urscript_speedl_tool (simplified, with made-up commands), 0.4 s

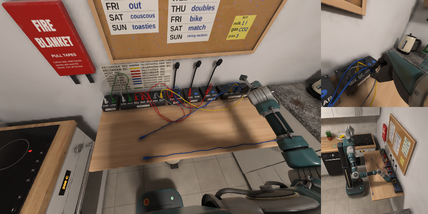R 493 489 514, -2 84 54, 80 -31 51, 0, tips 12 37 125, 17 57 126, 6 45 63, -10 43 56, -22 42 51. Base. Head -7 52. Camera 1528, 0 78 62, 100 0 0

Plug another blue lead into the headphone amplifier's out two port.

speedl(in_tool([-0.019, 0.081, 0.037, 0.03, 0.30, 0.62]), a=5)
rq_move(255)
set_thumb([0.000, 0.000, 0.000])
set_index([0.000, 0.000, 0.000])
set_middle([0.000, 0.000, 0.000])
set_ring([0.000, 0.000, 0.000])
set_little([0.000, 0.000, 0.000])
set_base([0.000, 0.000, 0.000])
set_head([0.00, 0.00])
